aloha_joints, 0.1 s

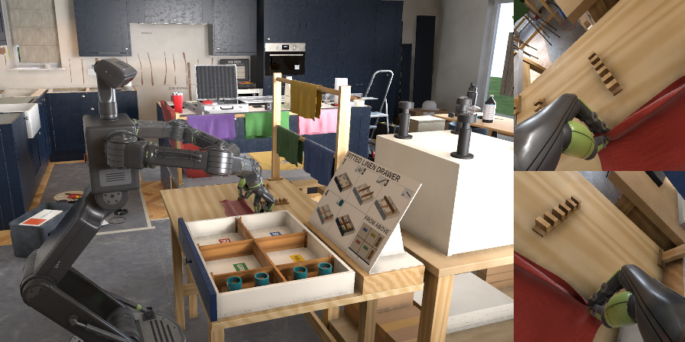R joints 85 28 -106 81 67 -60 66, 568 -131 25, -24 2 -97, 97 -6 -24, 0, tips 15 38 125, 24 47 125, 6 49 125, -10 42 56, -22 42 51. L joints 82 23 -99 74 67 -62 55, 581 98 25, -24 2 -97, -97 6 24, 0, tips 13 -35 125, 23 -47 124, 6 -48 125, -10 -43 56, -22 -42 51. Torso joints 380. Base. Camera -87 -1713 717, 36 89 -28, 93 -37 0
[1.426, 0.407, -1.734, 1.292, 1.161, -1.074, 0.967, 0.00, 0.013, -0.035, 0.125, 0.023, -0.047, 0.124, 0.006, -0.048, 0.125, -0.010, -0.043, 0.056, -0.022, -0.042, 0.051, 1.490, 0.495, -1.843, 1.405, 1.165, -1.052, 1.144, 0.00, 0.015, 0.038, 0.125, 0.024, 0.047, 0.125, 0.006, 0.049, 0.125, -0.010, 0.042, 0.056, -0.022, 0.042, 0.051, 0.380, 0.000, 0.000, 0.000]

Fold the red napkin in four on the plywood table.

[1.428, 0.406, -1.732, 1.285, 1.165, -1.073, 0.958, 0.00, 0.017, -0.058, 0.115, 0.021, -0.042, 0.121, 0.006, -0.043, 0.119, -0.010, -0.043, 0.057, -0.022, -0.042, 0.053, 1.493, 0.494, -1.840, 1.398, 1.170, -1.053, 1.136, 0.00, 0.018, 0.061, 0.114, 0.021, 0.042, 0.122, 0.006, 0.044, 0.120, -0.010, 0.042, 0.057, -0.021, 0.041, 0.051, 0.380, 0.000, 0.000, 0.000]
